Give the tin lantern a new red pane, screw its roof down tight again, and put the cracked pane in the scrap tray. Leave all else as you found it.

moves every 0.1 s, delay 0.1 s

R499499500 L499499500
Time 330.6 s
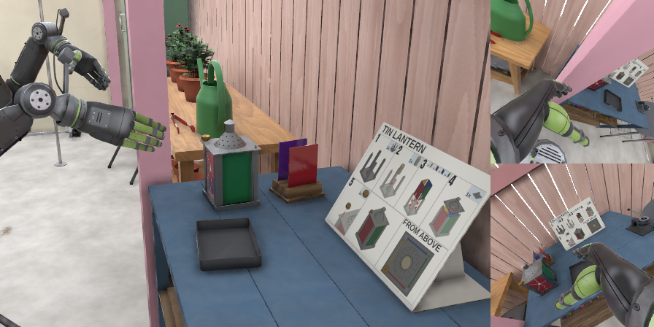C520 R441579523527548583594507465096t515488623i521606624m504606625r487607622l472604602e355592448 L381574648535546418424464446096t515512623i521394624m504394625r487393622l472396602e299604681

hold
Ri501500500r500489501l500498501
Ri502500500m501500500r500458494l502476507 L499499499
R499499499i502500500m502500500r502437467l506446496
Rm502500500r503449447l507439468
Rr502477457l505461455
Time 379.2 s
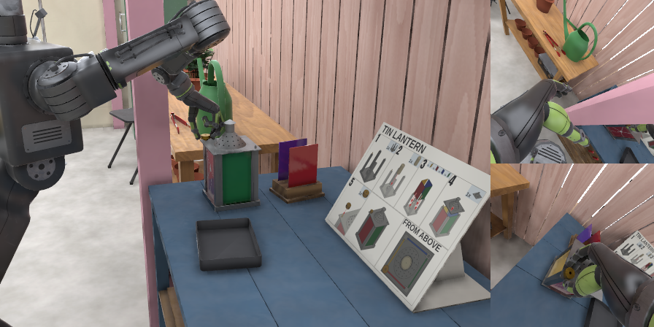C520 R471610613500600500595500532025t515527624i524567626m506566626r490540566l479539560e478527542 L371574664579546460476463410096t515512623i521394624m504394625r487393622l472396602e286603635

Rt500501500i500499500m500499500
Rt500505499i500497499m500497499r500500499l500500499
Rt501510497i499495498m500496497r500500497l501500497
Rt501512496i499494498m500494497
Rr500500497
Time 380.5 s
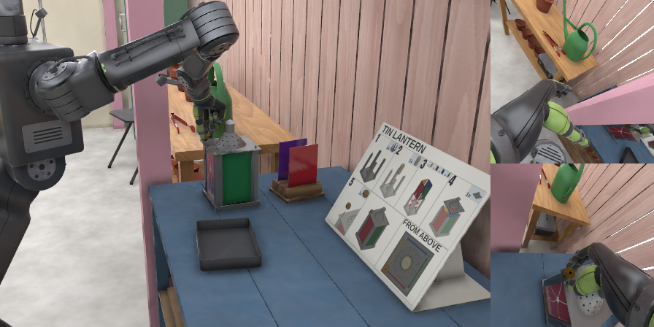C520 R471610612500600499528500596017t515531624i523564626m506563625r490541558l479539553e483527524 L371574663579546460476464410096t515512623i521394624m504394625r487393622l472396602e286604635

R499499499500473500500e504509492
R499498499501474500500t501509498i500495499m500495499r499501499l500501499e511527488
R499499499501474500500e514539488
R499499499500473500500t502512496i499495498r499502499e512542493
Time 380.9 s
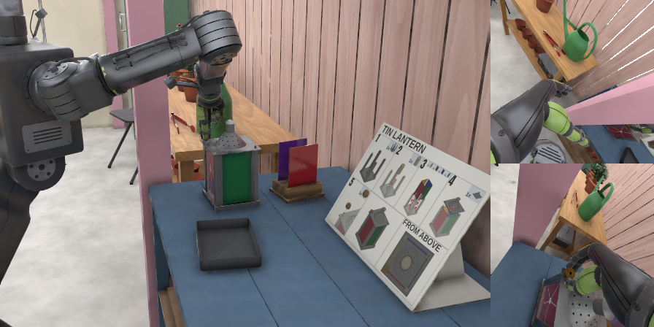C520 R471610613500600500489500599017t515530624i524563625m506563625r490542556l478541551e485531520 L371574663579546460476464410096t515512623i521394624m504394625r487393622l472396602e286604635

R499499499500468499500t502511497l500501500e510548498
R499499499500462499500t502508498i499497499m500497499e507551508
R500499498500457500500t501510498i500496499
R499499498500452500500t501510497m500496498
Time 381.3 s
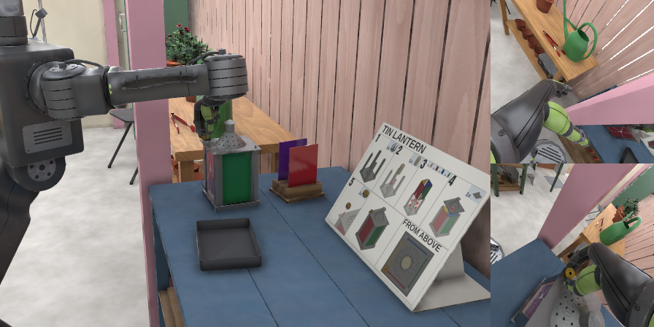C520 R471610613500600500436500577018t516530624i523564625m506563625r490543556l478542551e489554522 L371574663579546460476464410096t515512623i521394624m504394625r487393622l472396602e286604636

R499499499500448500500t501511497i499494498m500495498
R499500499499447500500t501512497
R499499499499447499500
R499499498500446499500e481495552
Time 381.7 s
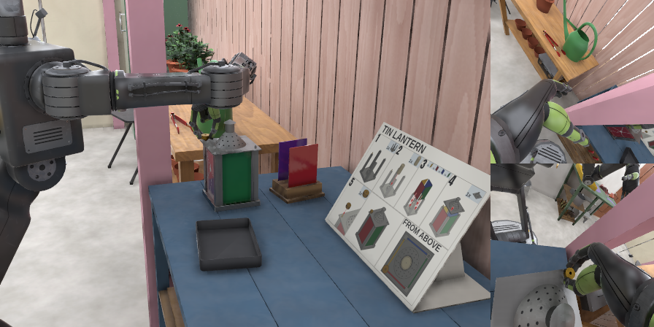C520 R471610613499600500400499510017t516530624i523563625m506562625r490543556l478542551e485559541 L371574664579546460476464410096t515512623i521394624m504394625r487393622l472396602e286604636

R499499498500446499500
R499499499499447498500e474491546
R500499498499447498500
R500499498499447498500e477486532
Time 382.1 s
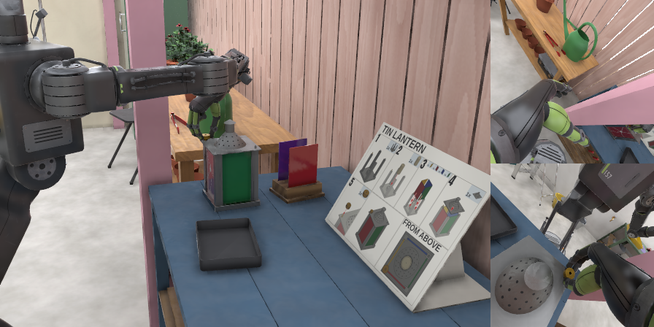C520 R470610613499600501423500436017t516530624i523563625m506562625r490543556l478542551e476556559 L371574664579546460476463410096t515512623i521394624m504394625r487393622l472396602e286604635

R500499499499455499500e480480525
R500499498499475499500
R501499498
Rt498513496m500497499
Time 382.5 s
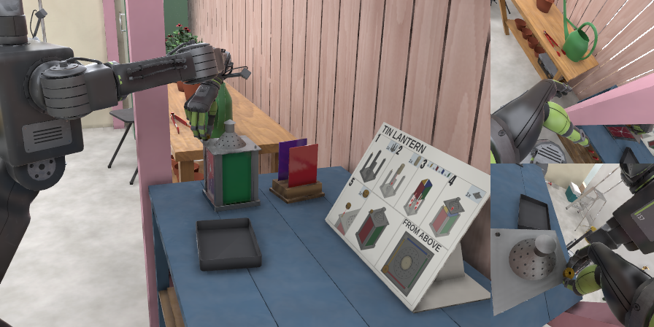C520 R470610613498600500455499411017t517530625i523563625m506561625r490543556l478542551e471551565 L371574664579546460476463410096t515512623i521394624m504394625r487393622l472396602e286604635

hold
R500499498500502498500t499508498i500497499m500498499
R500499498501508499500t501501500i500499500m500499500
R500499498501518499500t501498500i500502500m500501500
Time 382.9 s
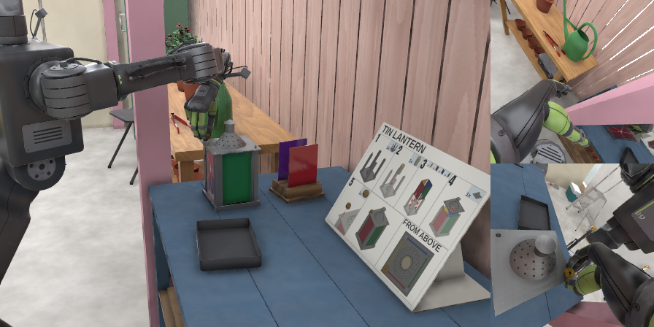C520 R470610613500600500451500413018t516530625i524564625m507562625r490543556l478542551e471551565 L371574664579546460476464410096t515512623i521394624m504394625r487393622l472396602e286604635

R501499498500534500500t501496500i500504500m500503500e509502488
R501499498500546500500t501494500i500506500m500507500r500499501l500499501
R502499498501551500500t500495500r500499502l500500503
R501499498501552500500t499497500r500498506l500499504e523499459
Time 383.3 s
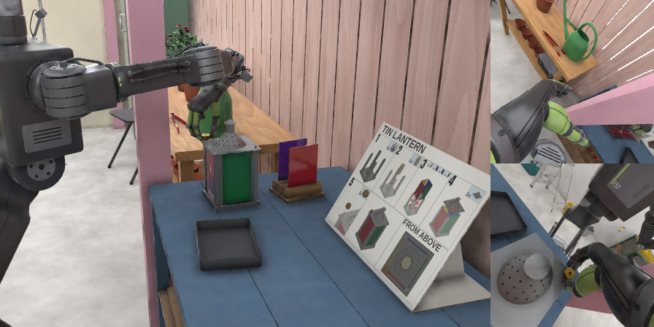C520 R470610613500600500415500447028t517525625i524568625m507567625r490543556l478542552e475552559 L371574664579546460476463410096t515512623i521394624m504394625r487393622l472396602e286604636

R500499497501552500500t498500500r500499504l501498506
R500498498501551500500m500501500r500499506
R500498498501552501500r500499505l501500502e517494452
R500498498501553501500l501500502
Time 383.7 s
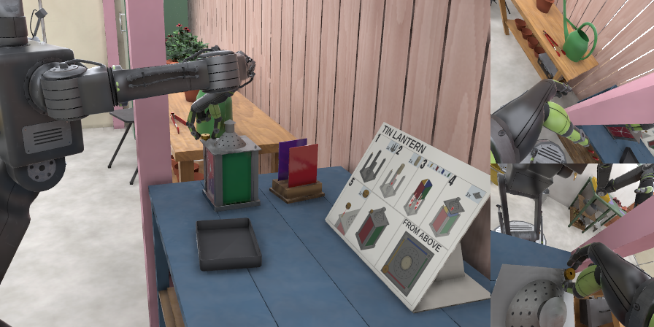C520 R471610613500600499405501530031t515523625i524570625m507570625r490541564l478540558e486551536 L371574663579546460476464410096t515512623i521394624m504394625r487393622l472396602e286604635

R501499498501552500500e507481455
R500499498501550500500r500500501
R499498499502545500500l500499501
R499498499502540500500e494466485
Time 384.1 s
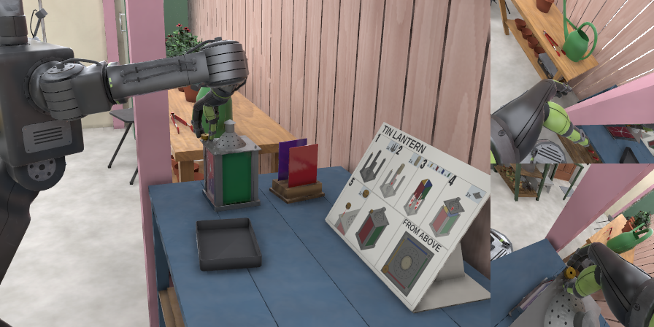C520 R471610613500600499449501586031t515524625i524570625m507570625r490540566l479539559e488542521 L371574663579546460476464410096t515512623i521394624m504394625r487393622l472396602e286604635

R499498499501533500500
R499498499501527500500
R499499499500523500500
R500499498500522500500
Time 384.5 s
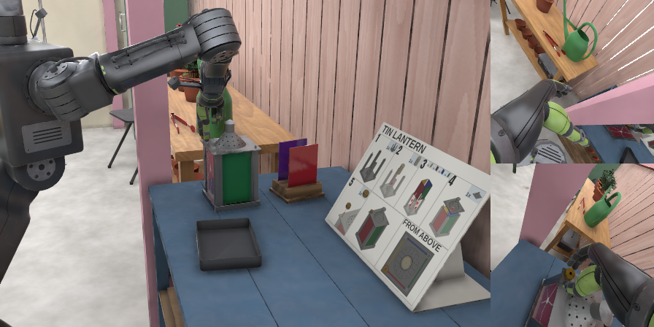C520 R471610613500600500489500599031t515524625i524570625m507570625r490540566l478539560e483526522 L371574664579546460476463410096t515512623i521394624m504394625r487393622l472396602e286604636

R499499498500521501500e485473514
R498499498500523501500e497495504
R500500498500527500500e507514498
R502499499501528500500e511523497
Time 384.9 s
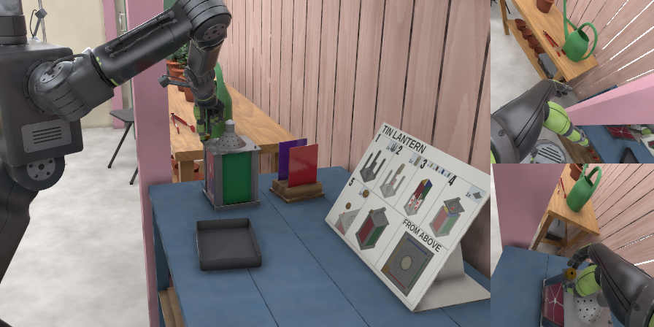C520 R470610612500600499524501597031t515524625i524570625m507570625r490540566l478539560e481522525 L371574664579546460476463410096t515512623i521394624m504394625r487393622l472396602e286604636

R502498499501530500500e510522502
R501498499500539500500
R499499500500548500500
R499499500500551500500e487496543
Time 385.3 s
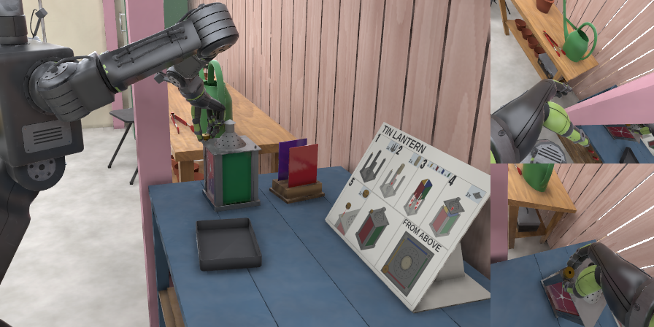C520 R471610612500600500572500569031t515524625i524570625m507570625r490540566l478539560e482528531 L371574663579546460476464410096t515512623i521394624m504394625r487393622l472396602e286604636

R499499499500546500500
R499499498500528500500
hold
hold
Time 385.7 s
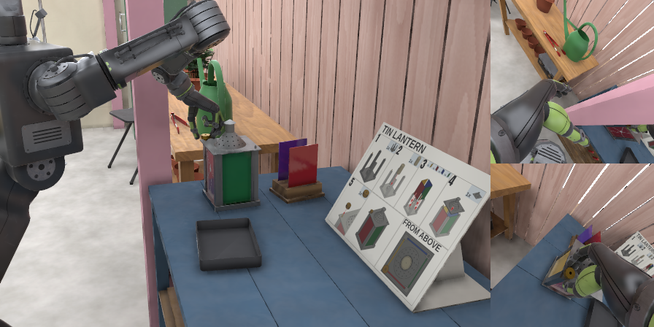C520 R471610613500600500595500532031t515524625i524570625m507570625r490540566l478539560e478527542 L370574664579546460476463410096t515512623i521394624m504394625r487393622l472396602e286604636

hold
R500499499
Rt500502500m500499500
Rt500506500i500496500m500495500
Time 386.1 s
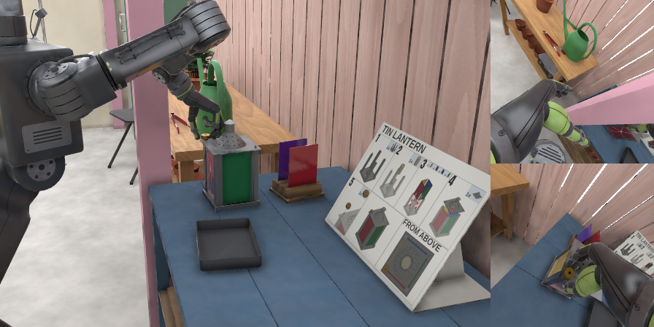C520 R471610612500600500595500532031t515524625i524570625m507570625r490540566l478539560e478527542 L371574663579546460476464410096t515512623i521394624m504394625r487393622l472396602e286604636

hold
Rt500506500i500496500m500495500
Ri500496500m500496500
Rt500500499i500496500
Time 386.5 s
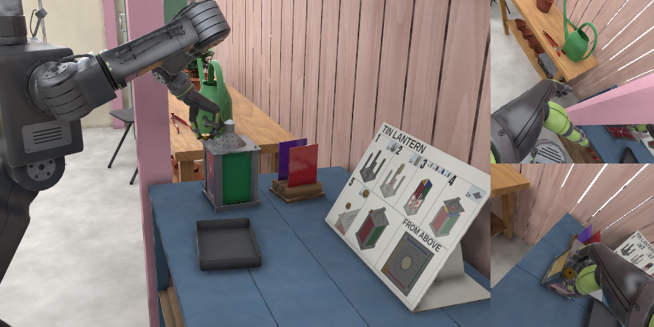C520 R471610612500600500595500532020t515529625i524565625m507564626r490540566l478539560e478527542 L371574663579546460476464410096t515512623i521394624m504394625r487393622l472396602e286604636

R500499499t500504499i500499500m500499499
Rt501509497i499498499m500497498r500500498l501501498
Rt501515496i499496498m499495497r500500497
R500499499500487500500l501500497
R500499499500466500500i499495499r500500497l501500497e510499472
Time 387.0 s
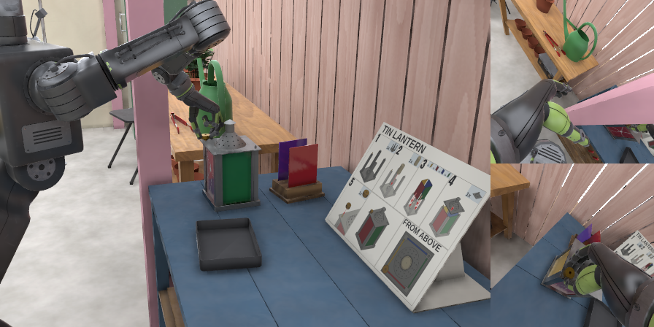C520 R471610612500600500594500534018t515531624i524565625m506563625r490540564l479540558e478527542 L371574664579546460476464410096t515512623i521394624m504394625r487393622l472396602e286604636

R501498499500452500500t501512497m500495499r500500497
R500498499500448500500r500500497l500500498e511504460
R500499499501453499500r500500497l500500498
R499499499501463500500e501496480
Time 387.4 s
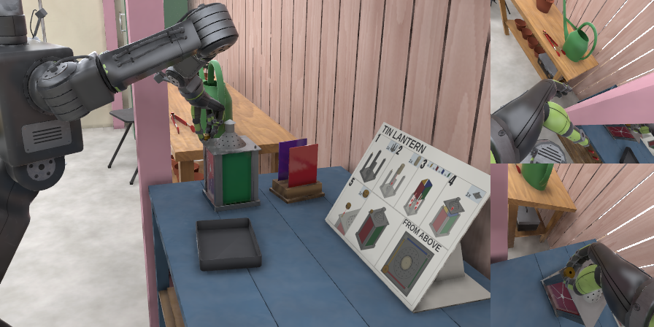C520 R471610612500600499545501589017t516532624i523565625m506563625r490540560l479539554e483528525 L371574663579546460476464410096t515512623i521394624m504394625r487393622l472396602e286604635

R499499499500469500500r500501497l500501498
R499499500500471500500
R499499500501472500500e505510492
R499499500501473500500t500511497r500501499l500501498e511527489
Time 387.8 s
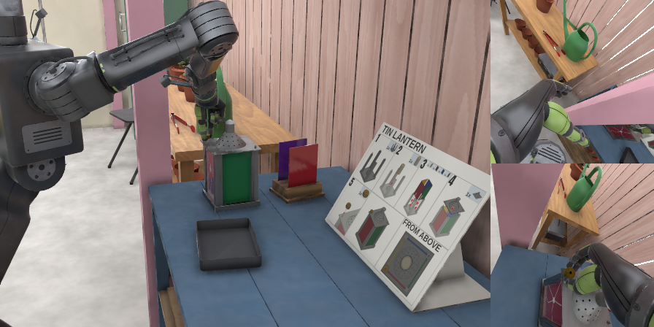C520 R471610612500600499502501600017t516531624i523564625m506563625r490541558l478540552e484528521 L371574664579546460476464410096t515512623i521394624m504394625r487393622l472396602e286604636

R499499499500474500500e513537489
R500499499500473500500
R499499499500468500500t499512496r500501499
R499499499500464500500
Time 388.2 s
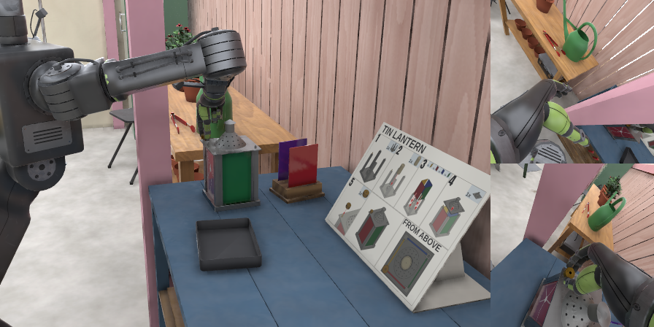C520 R471610613500600500462500592017t516531624i523564625m506563625r490542557l478541551e488543518 L371574663579546460476464410096t515512623i521394624m504394625r487393622l472396602e286604636

R499499499500460500500
R499499500500455500500e499521530
R499499500500450500500
R498499499500447500500e490509547
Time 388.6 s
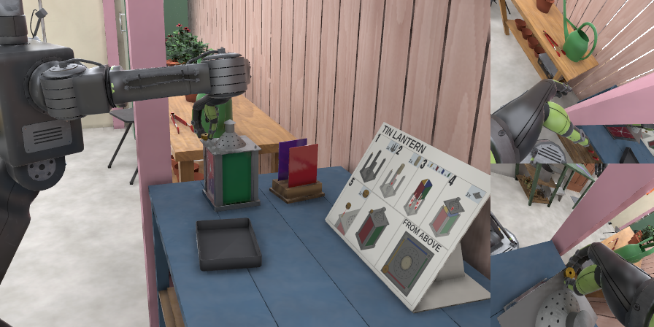C520 R471610613500600500414500550017t515531624i523564625m506563625r490542556l478541551e488552530 L371574663579546460476464410096t515512623i521394624m504394625r487393622l472396602e286604635

R498500499500447499500 Le500500500
R499499499499447499500
R499499499499446499500
R499501499499447499500
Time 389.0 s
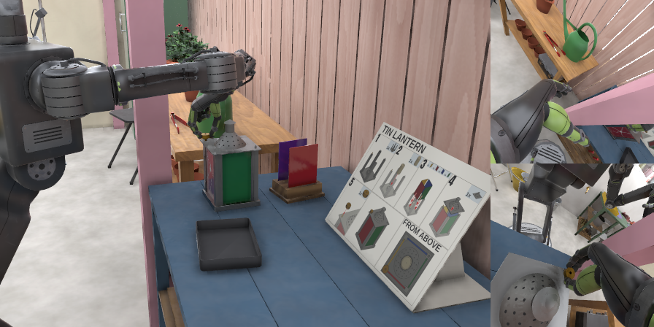C520 R471609613499600501401499484017t514531624i523564625m506563625r490542556l478541551e483553546 L371574664579546460476464410096t515512623i521394624m504394625r487393622l472396602e286603636

R499498499499454499500
R499497499499473498500
R499496498
R500496498
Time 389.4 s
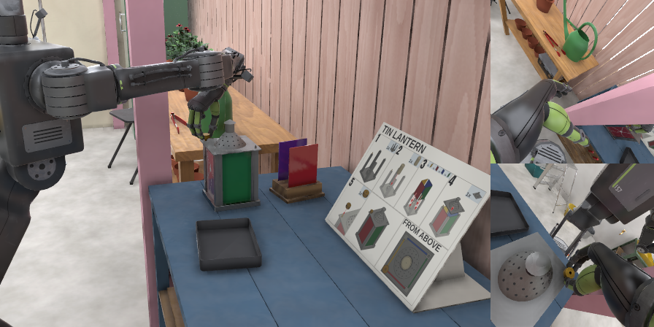C520 R471609613499600500423499436017t515531624i523564625m506563625r490542556l478541551e475555560 L371574664579546460476463410096t515512623i521394624m504394625r487393622l472396602e286604635

R500497498500500499500
hold
hold
hold
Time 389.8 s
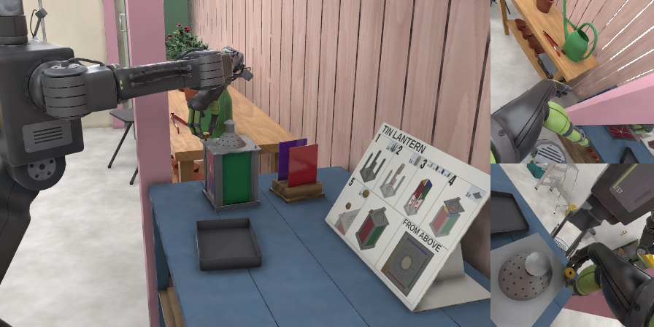C520 R470609613499600500423500436017t515531624i523564625m506563625r490542556l478541551e475554560 L371574664579546460476464410096t515512623i521394624m504394625r487393622l472396602e286604635

R500490498e499493501
R500479498500502499500e499486501
R500467498500507499500
R502461495500512500500
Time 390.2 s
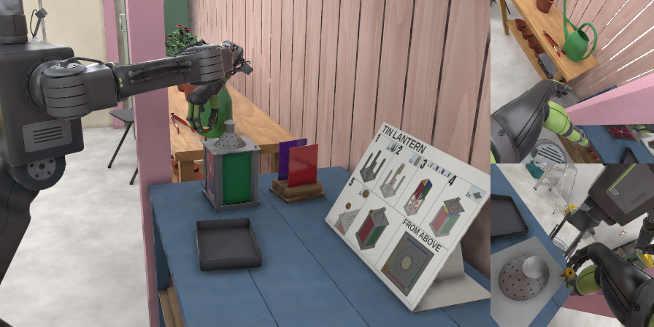C520 R470603613500600500422500438017t514531624i523564625m506563625r490542556l478541551e475551560 L371574664579546460476464410096t515512623i521394624m504394625r487393622l472396602e286604635

R511457484500519500500
R521460469500524500500e520481459
R531471455500527500500t502511497i499495498r499501499e524486445
R536486447500527500500e522494437
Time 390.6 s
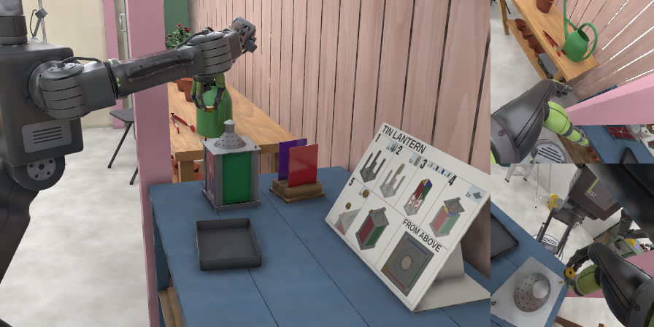C520 R479585602500600500405500468017t514532624i523564625m506563625r490542556l478541551e483542542 L371574664579546460476464410096t515512623i521394624m504394625r487393622l472396602e286603635

R537496444500525501500e517501437
R537498444500523501500e510501439
R537499445500522500500
R538499445500522500500
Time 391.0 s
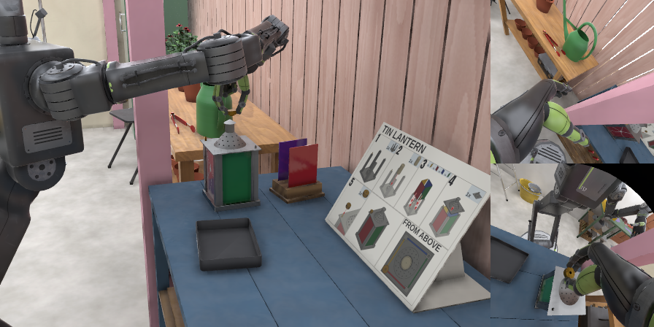C520 R493584581500600500400500500017t514531624i523564625m506563625r490543556l478541551e488542522 L371574663579546460476464410096t515512623i521394624m504394625r487393622l472396602e286604635

R537503445500523500500
R537509446500524500500e495508454
R534521450500525500500e493510458
R530532455500525500500e492513463
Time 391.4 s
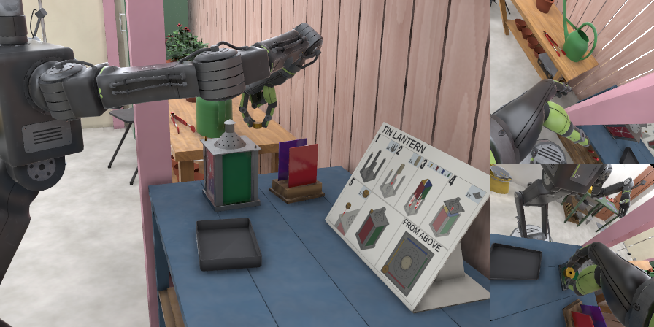C520 R509587559500600501406499534017t514531624i523564625m506563625r490543556l478541551e488546500 L371574663579546460476464410096t515512623i521394624m504394625r487393622l472396602e286604635

R525545462499526500500
R520552470499524499500
R516558476500523499500
R514559479500523499500
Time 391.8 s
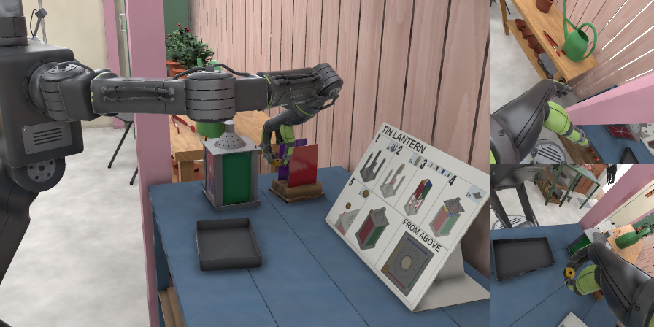C520 R521611543500600500428500569017t514531624i523565625m506563625r489543556l478541551e484555483 L371574663579546460476464410096t515512623i521394624m504394625r487393622l472396602e286604636

R513560480500523500500e493515486
R512559481501521500500e495513492
R512557482501520499500
R511552484500519499500
